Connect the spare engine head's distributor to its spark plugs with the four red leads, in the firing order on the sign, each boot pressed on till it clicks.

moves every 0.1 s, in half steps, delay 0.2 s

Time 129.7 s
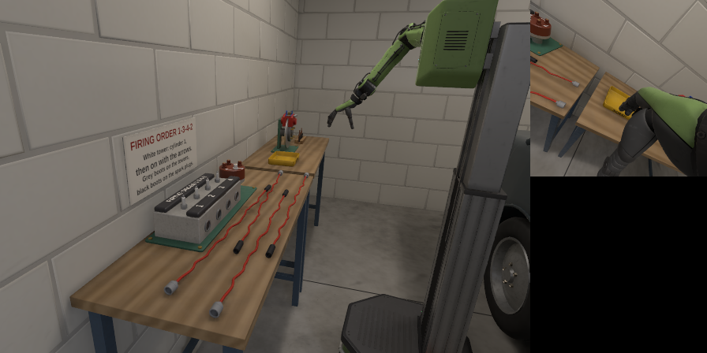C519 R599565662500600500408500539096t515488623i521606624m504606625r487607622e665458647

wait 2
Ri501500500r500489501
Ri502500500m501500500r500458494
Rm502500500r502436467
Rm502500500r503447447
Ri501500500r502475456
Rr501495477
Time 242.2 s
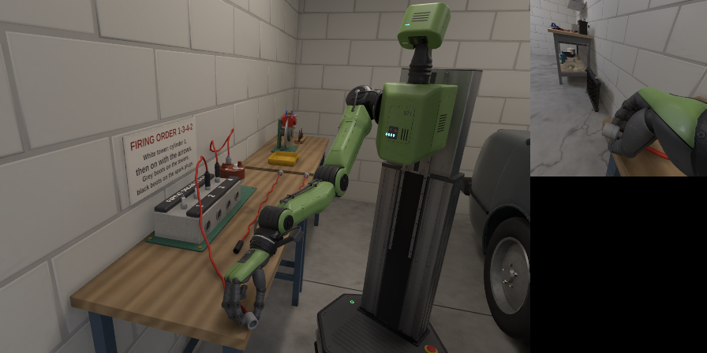C519 R493623389511589456416484447021t515529625i524565625m506564625r490540566e551579483

Rm500496501
Rm500496500
Rm500495500
Rm500494500
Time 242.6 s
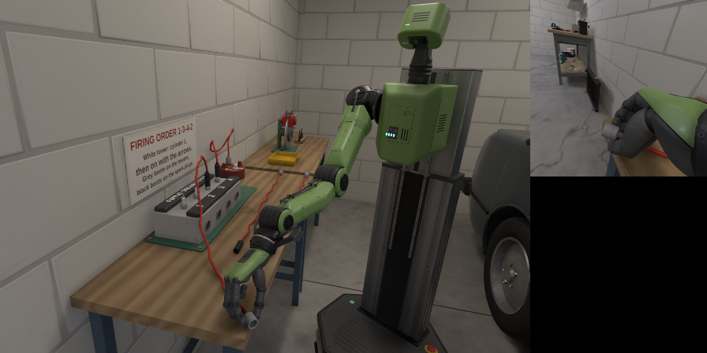C519 R493623389511589456416484448022t515527625i524566625m506561626r490540566e551579483

Rt500502500m500499500
Rt501513497i499495499m499495497r500501499
Rt502523493i499490498m499491495r500500497
Rt503528489i498487496m499487493
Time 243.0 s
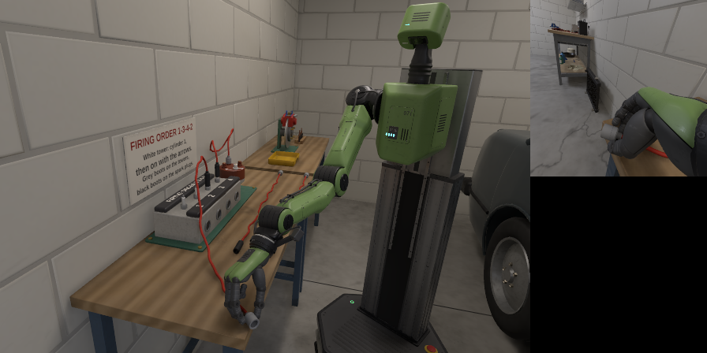C519 R493623389511589456416484448021t515527625i524566625m507559626r490540566e551579483

Rt502519494i499490497m500491496r500500497
Rt502517494r500500497
hold
Rt502518494i499490497r500500497
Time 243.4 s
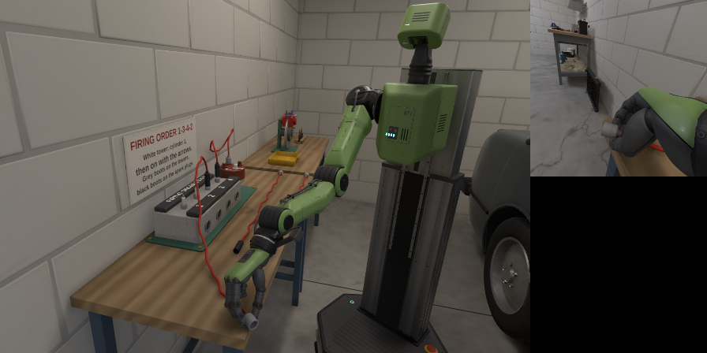C519 R493623389511589456416484447013t515532624i523565625m506556624r490540563e551579483

Rr500501497
R500498500
R497484500
R492464504500498503500r500501498
R483440515502498507500
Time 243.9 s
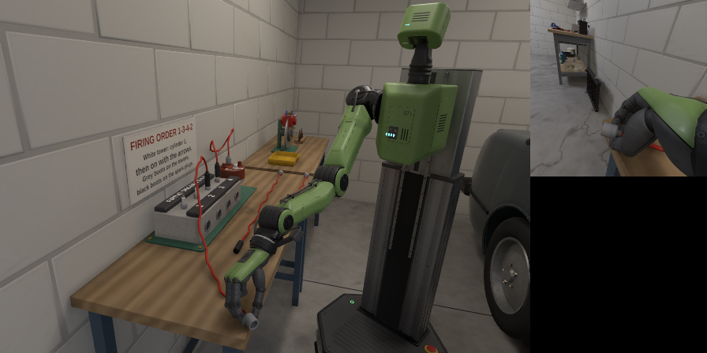C519 R493623389511589456416485447013t515532624i524565625m507556624r490541558e551579483

R474426530505496509500
R466420547507496513500r500501499
R462420562509496517500
R464426571511496519500t502515495i498491498m499493497r500501499
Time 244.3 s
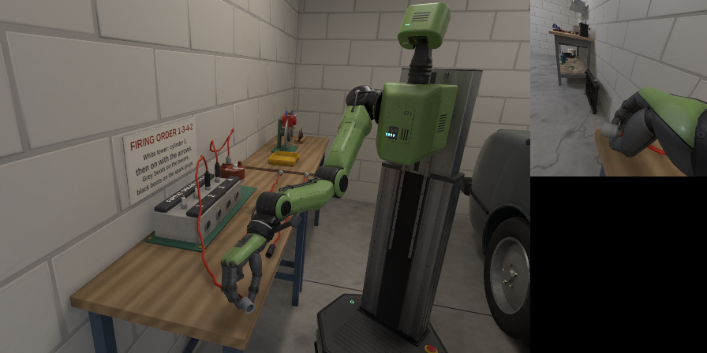C519 R489611393507591459418482446013t515532624i524565625m507556624r490542557e550580485

R467430578512498520500t502517495m499492497
R470436583512498520500t502520493i498489497m499491496
R473440589515498520500t502523492i498487496m499489495
R478444590515498520500t503525490i498485495m499488494
